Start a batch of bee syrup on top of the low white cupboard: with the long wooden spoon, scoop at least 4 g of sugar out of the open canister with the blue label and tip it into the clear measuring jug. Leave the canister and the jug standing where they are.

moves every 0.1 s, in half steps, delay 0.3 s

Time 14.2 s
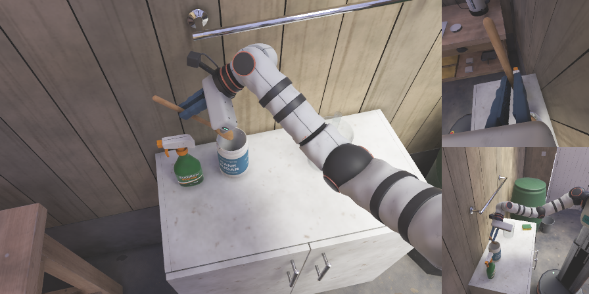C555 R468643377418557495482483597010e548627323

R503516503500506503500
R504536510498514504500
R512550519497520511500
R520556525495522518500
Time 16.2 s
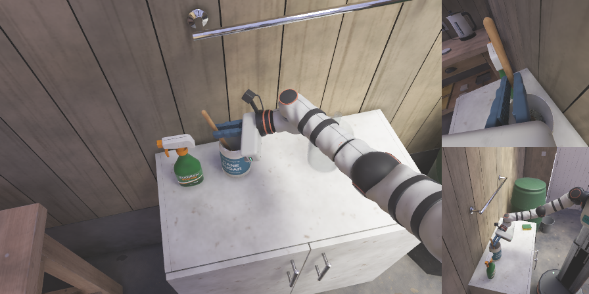C555 R484676387406531510508491599010e562634323

R492492488505488487500
R495484489505488490500
R498480489505486490500
R496482487503486489500
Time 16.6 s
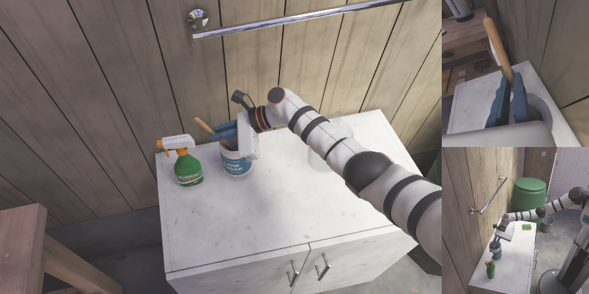C555 R482677386410544504498487599010e559633323

R493484484503486489500
R492484483506486489500
R489482480509484486500
R487480474510480482500
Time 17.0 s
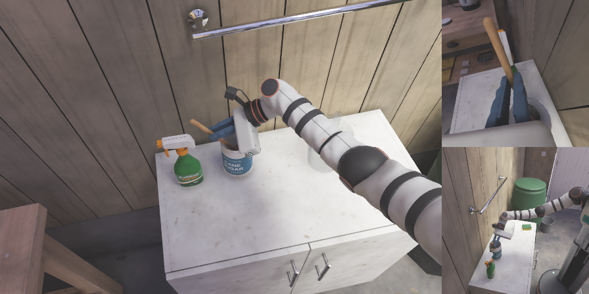C555 R481674384413549497489485598010e556630324

R487484468510476482500
R490488466510472482500
R493492463512470483500
R497496462513470485500
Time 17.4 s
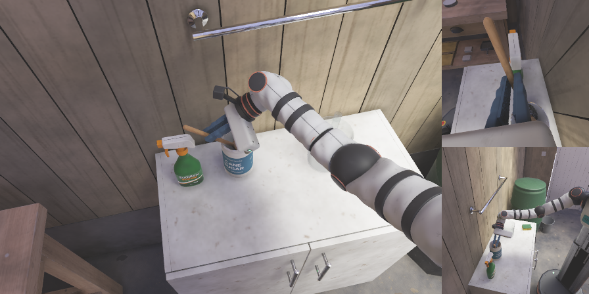C555 R478671379421560488472481594010e552628324

R498502460515472483500
R497506459518474481500
R500506456519474482500
R500506456519476485500
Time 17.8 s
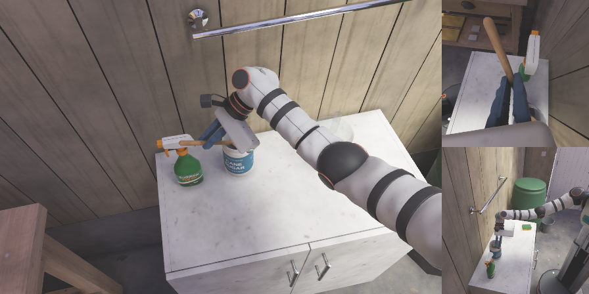C555 R477670372433571478449477583010e546625323

R497512465519484485500
R491516473520494486500
R488514478519498488500
R489508480514500489500
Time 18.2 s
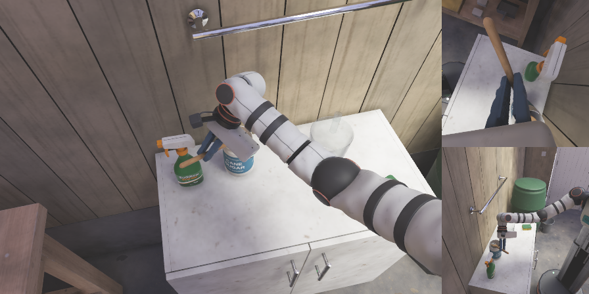C555 R477671364446581478433474570010e543630318

R489504480512500489500
R491504481513500488500
R489502483513498485500
R491500484513498482500
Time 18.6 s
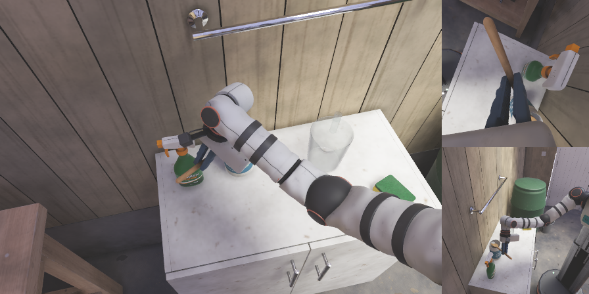C555 R474674360455588488428472564010e540634312

R495498486510498482500
R499496490506498486500
R500496494504498493500
hold
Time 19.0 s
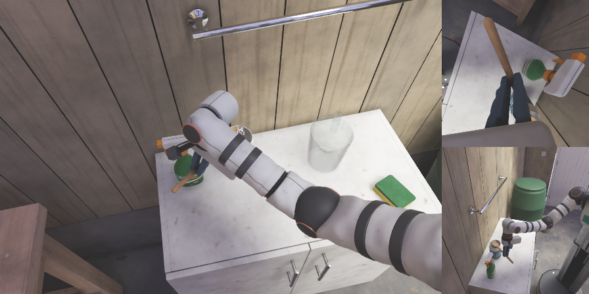C555 R472675356467594497424475560010e534634307

hold
hold
hold
R507504499503502497500
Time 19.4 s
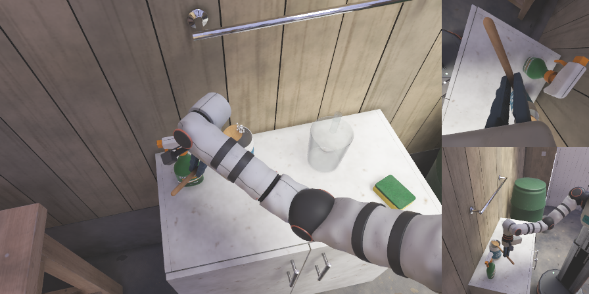C555 R472675356471596499422477559010e531633305

R517508501506504495500
R528514501506506492500
R537516501507506490500
R545516504509508492500
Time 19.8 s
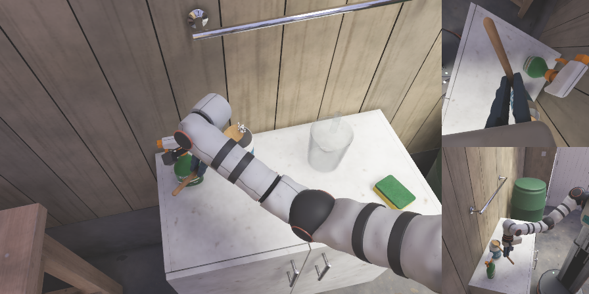C555 R473676356473596501423478559010e531633305

R552514506507510493500
R562508508504510496500
R569502509501512499500
R573500511500512497500
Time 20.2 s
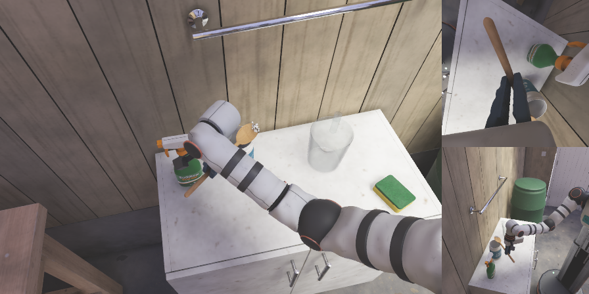C555 R482679357479597507425479563010e535639303

R575500509499512499500
R573500511500512500500
R573498511500512500500
R573498511499514499500
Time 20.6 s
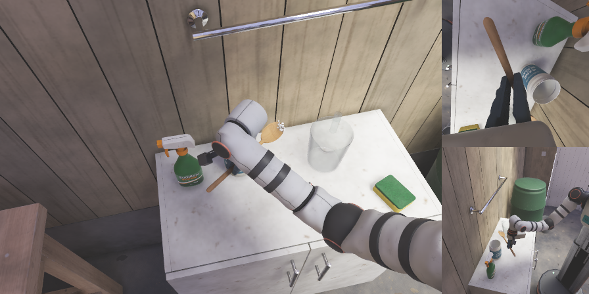C555 R497680360481598510430479569010e547645304

R572498512499512499500
R565498511496510496500
R558496509492508494500
R548496507492506494500
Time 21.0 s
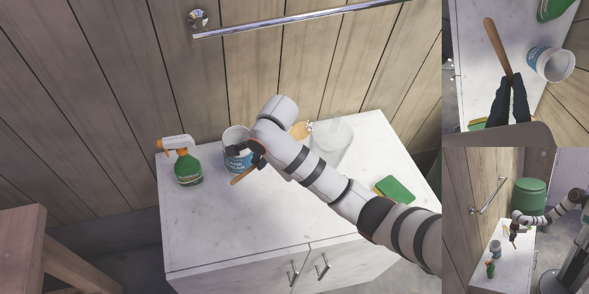C555 R513680363482598512438479576010e564648308

R538496505493506493500
R527498502495504494500
R518498502496502496500
R508498500
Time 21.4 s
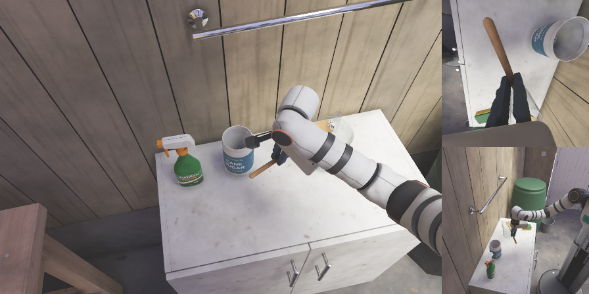C555 R525680365487599508442486580010e578644313

hold
hold
R500498497
hold
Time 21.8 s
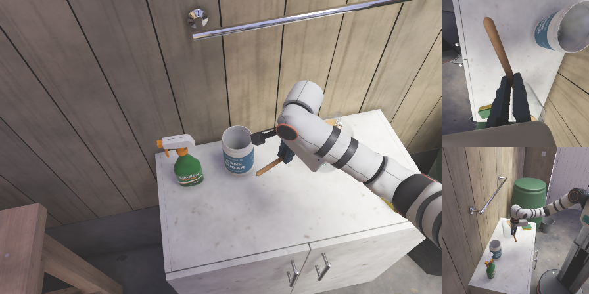C555 R528680366489599505443489581010e580642315

R501496499497500503500
R501492499493500510500
R503486500488500517500
R504478502485500522500
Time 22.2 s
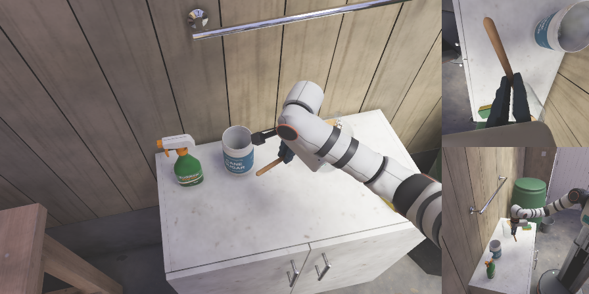C555 R528680366489599505443489581010e581642316

R508470503482500525500
R510464505481500526500
R511460506479500528500
R515458508481498529500
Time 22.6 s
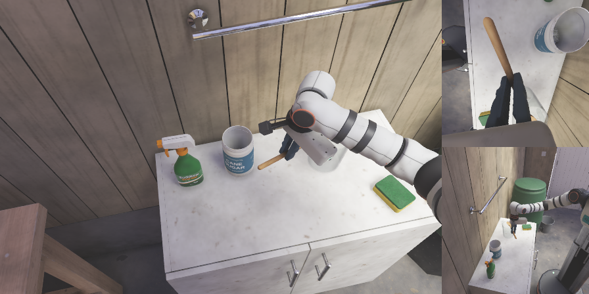C555 R529676367476597496444490582010e589635320

R521458505481496526500
R527460502481490526500
R528464501481488526500
R531466501481486523500
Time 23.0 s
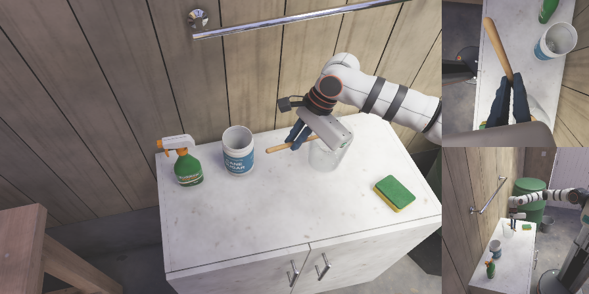C555 R532668368457588481446491584010e600617326

R532468502482486522500
R530474505481488521500
R527480505483490516500
R517486501487492512500
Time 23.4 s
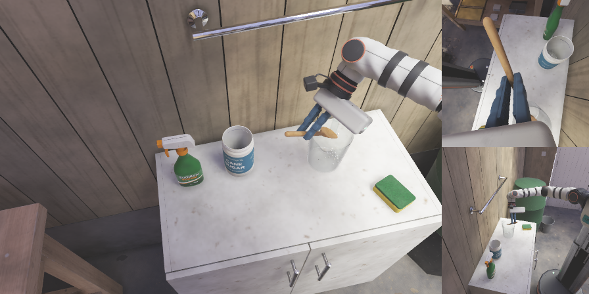C555 R539661370444575465440492579010e602609328

R509492497493494507500
hold
hold
hold
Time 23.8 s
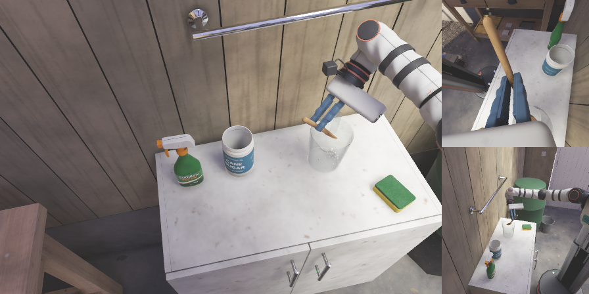C555 R544656372438563453435494576010e594615330

R500498494
hold
hold
R490506498502506493500
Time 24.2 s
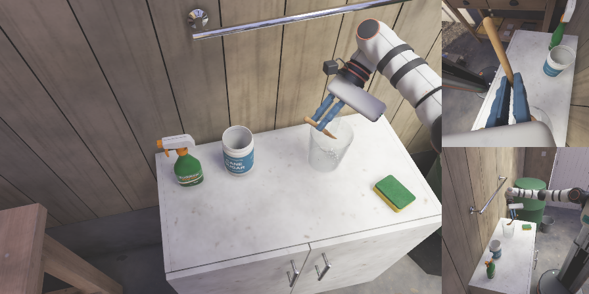C555 R545656371438562452435494576010e592615330

R477514499505510485500
R465514495509512478500
R452510493512514475500
R438496495515516475500
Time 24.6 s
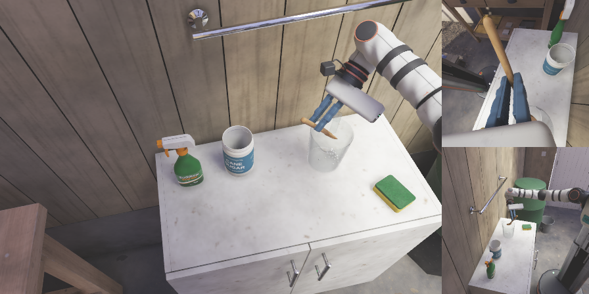C555 R543658372440565454437496577010e593615330

R424484500516518479500
R412476509516522488500
R405474515514524498500
R400482520513524505500
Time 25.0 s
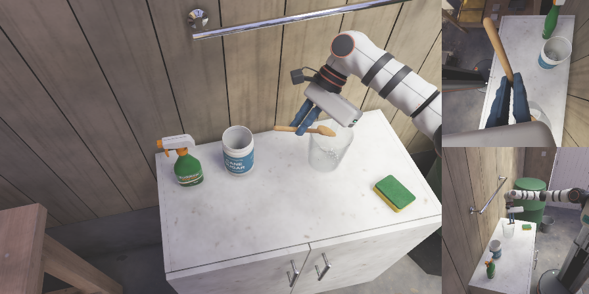C555 R532659371449580467445499584010e594617329

R398490519510524510500
R398496517508522512500
R399500512508522509500
R399496510508522503500
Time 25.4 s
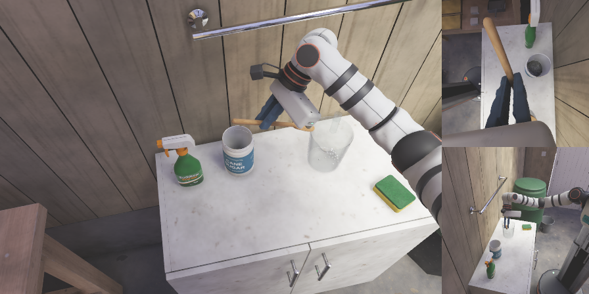C555 R511654375446583484461492592010e579626328

R401492508510524502500
R402486513510526502500
R406482517508526503500
R416482527504526510500
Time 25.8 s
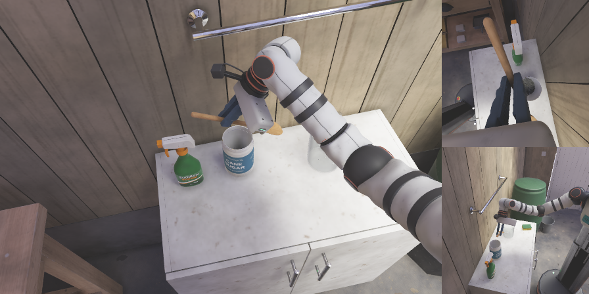C555 R488654378441580498477486596010e558630324

R430484533499524517500
R454490530498518516500
R475496520498512513500
R493498510498506507500
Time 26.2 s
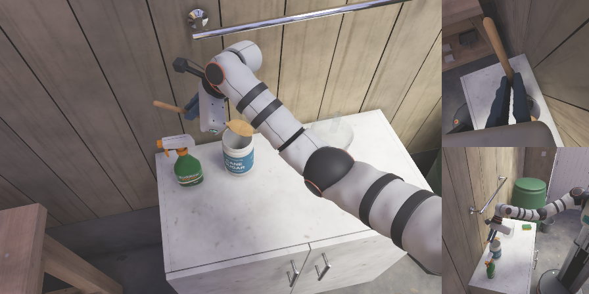C555 R468650384437577512497482598010e539624320

hold
hold
hold
hold
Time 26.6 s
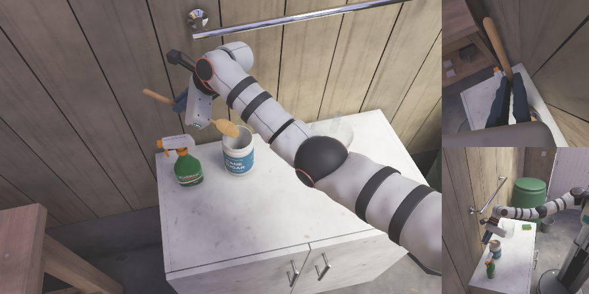C555 R463649388433572516506484599010e534616320

hold
R503500494
hold
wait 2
R509504497498498507500
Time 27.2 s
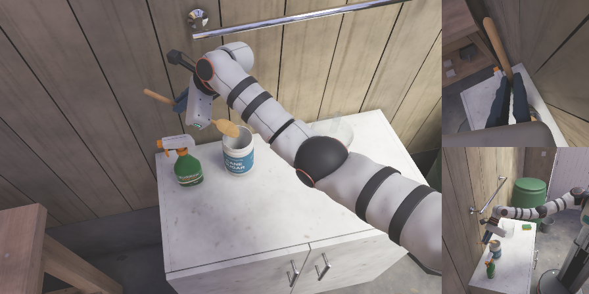C555 R463650388433572516506484599010e535617320

R519508496497496514500
R530516494495492521500
R538522494496490528500
R545526493498490532500
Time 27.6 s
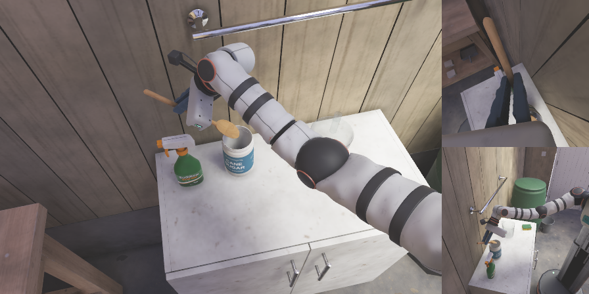C555 R463650388432572516506484599010e536618321

R550528492497492535500
R551526496496498537500
R548522501496504537500
R545522507496508534500
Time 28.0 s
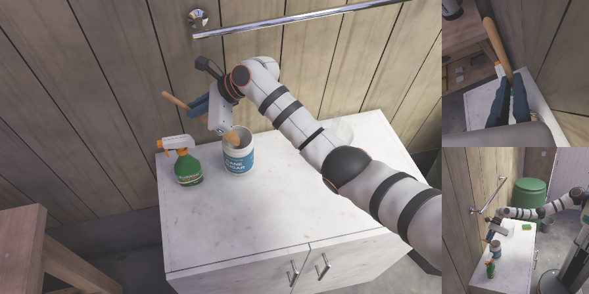C555 R471655388418557509503488599010e550629323

R542526510496510531500
R531536507498508521500
R518544502497506511500
R513548499
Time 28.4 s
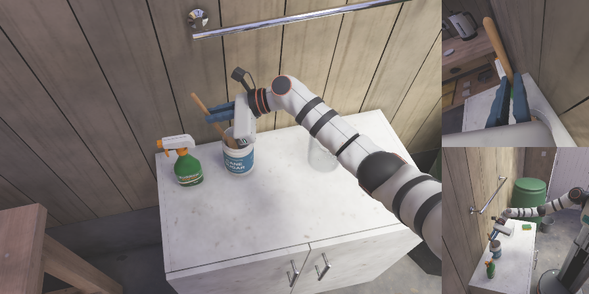C555 R482661388406533509508493599010e566634323

R509546497
R506530495502498493500
R504514493502494487500
R502510490502492482500
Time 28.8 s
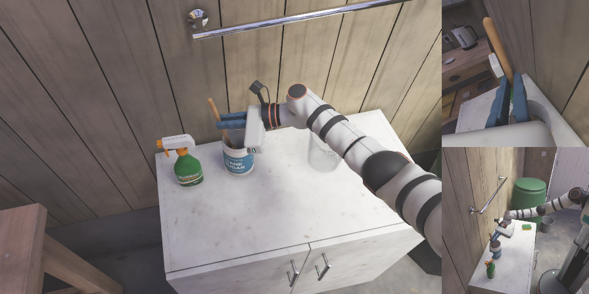C555 R487671390403522514513496599010e566633324

R495510489502492479500
R492510491504492477500
R492508491504492477500
R492502491503496480500
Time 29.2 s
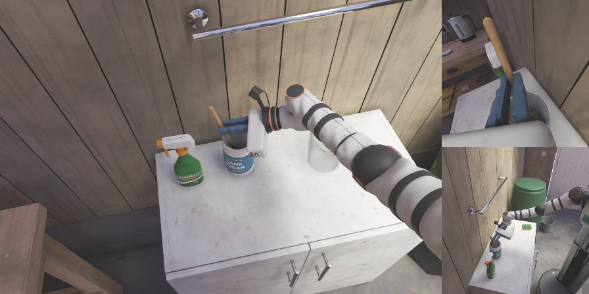C555 R488675390405528511510494599010e562631325

R492492494502500484500
R496486496503500489500
R496482496503498492500
R496482490502490490500
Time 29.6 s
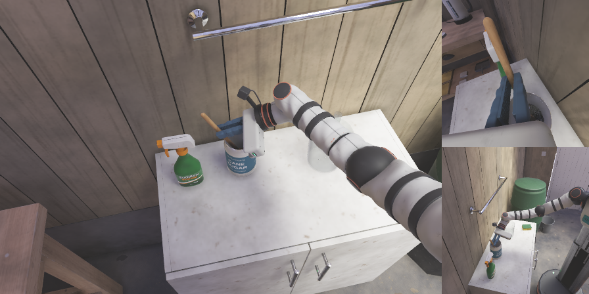C555 R486678388411544506502491600010e560632324

R493482487503484489500
R489482483505484487500
R486480480505484485500
R484480474506480483500
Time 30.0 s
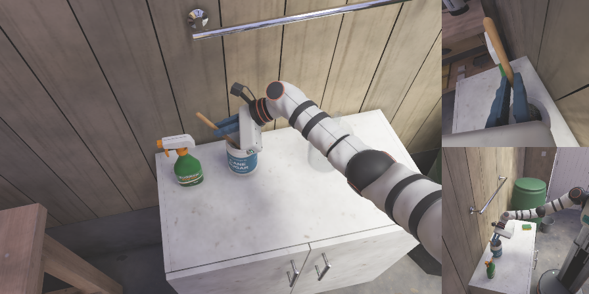C555 R485675388414551504498489599010e559632323

R484484468506476480500
R484488466508472479500
R487492463509470480500
R490498460512472481500
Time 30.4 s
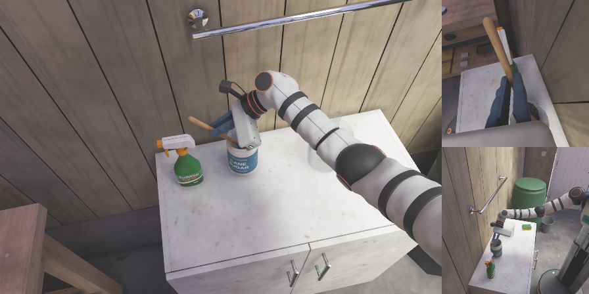C555 R482672385419559496486487598010e554628324

R491502459513474479500
R494504459513474479500
R496506457513474479500
R497508456512472478500
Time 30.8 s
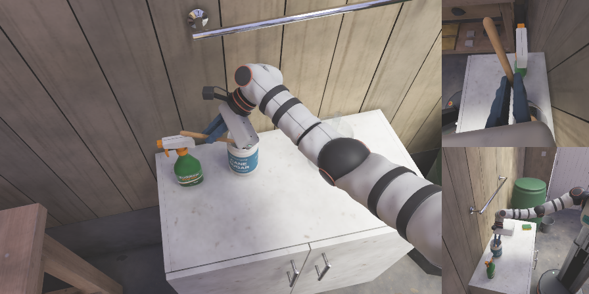C555 R479670377433572484460484590010e545624324

R500508459509474478500
R503510465508476479500
R504512469508480482500
R501510475508488485500
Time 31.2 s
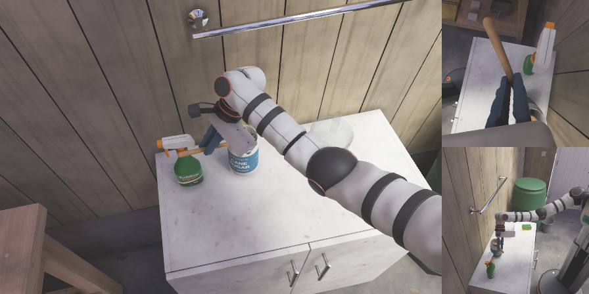C555 R477672368450584479440483578010e540624320

R494506479506494486500
R489502480506496486500
R489498483510498485500
R489498483516500485500
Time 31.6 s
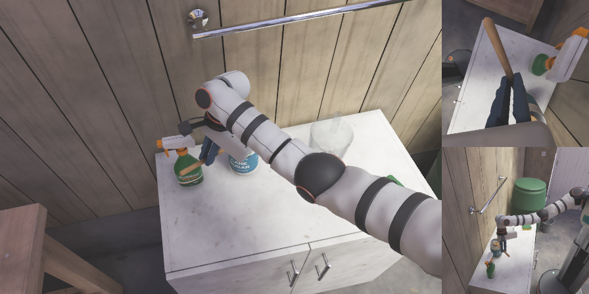C555 R478674362465591478427488568010e534623316

R491500484517500486500
R493502487516500488500
R496500493513500493500
R499498496509500497500
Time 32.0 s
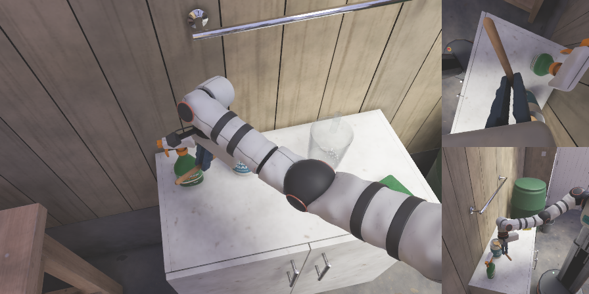C555 R475675359476596485425491566010e529623312

hold
hold
hold
hold
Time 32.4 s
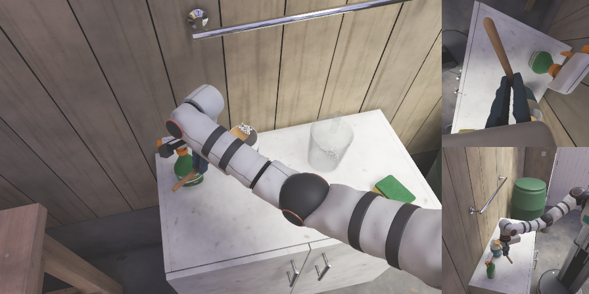C555 R474675357481598494425490565010e527625308

hold
hold
hold
hold
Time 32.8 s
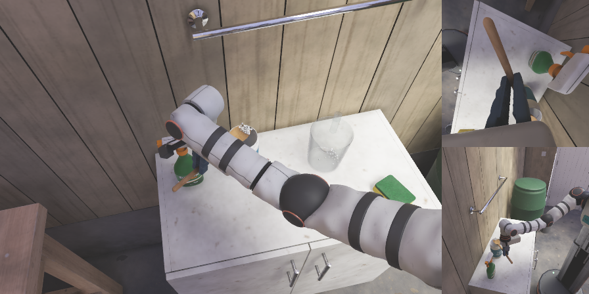C555 R474675357482598494424490565010e527625308

R508502500500500494500
R516508502500502492500
R524514502500504486500
R534518507501506483500
R546516511501508483500
R558514515502512484500
R562508519500520492500
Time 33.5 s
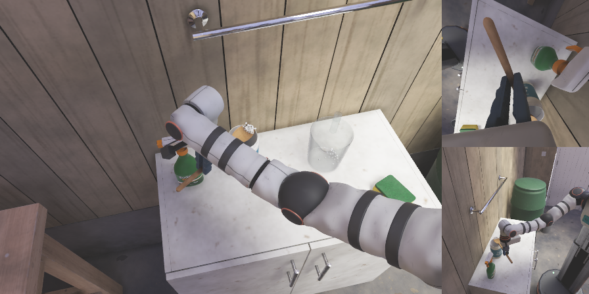C555 R477677358488599494425495566010e527624309

R564502525500526497500
R566500529500528500500
R567498530500528500500
R570498533500528500500
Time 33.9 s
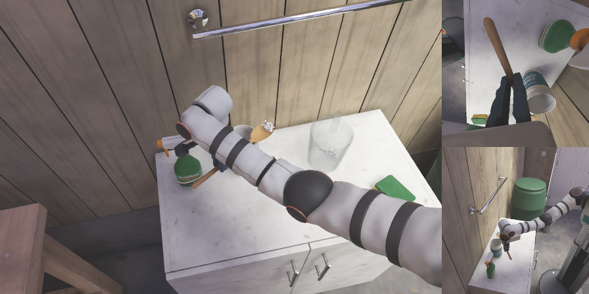C555 R489681362497600495432502573010e531627311

R570498536501528499500
R565498535501526499500
R560496529500524500500
R552494526500520500500
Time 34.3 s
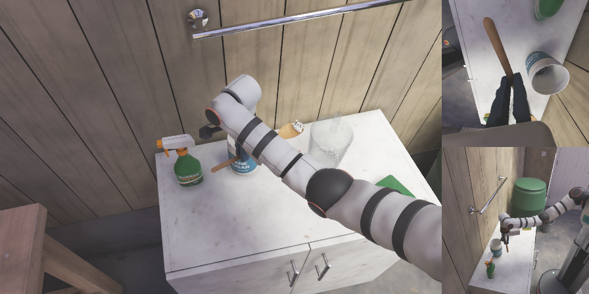C555 R504681370496600496450502586010e542633315

R543494520500516500500
R532496514500512500500
R522496509501508499500
R511496503
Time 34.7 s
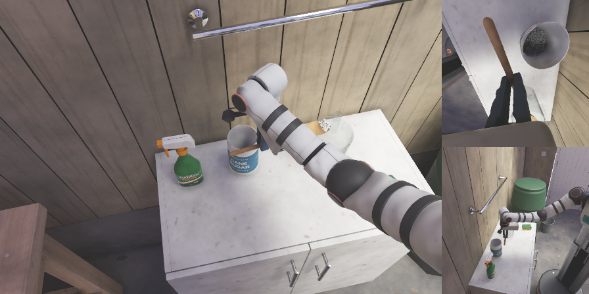C555 R517680378496600497467502594010e551633320

R504498499
hold
hold
R500492503498504507500
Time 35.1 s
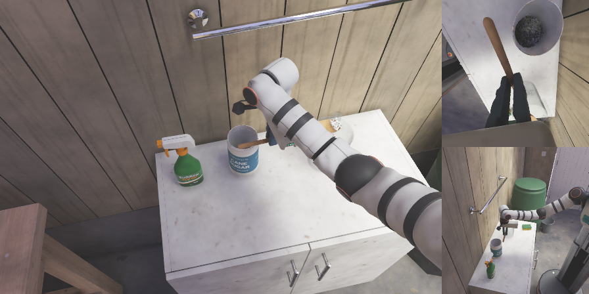C555 R522680380496600497473502596010e554633321

R500486508495508515500
R502480514495510524500
R505474517495512530500
R509468519495512532500
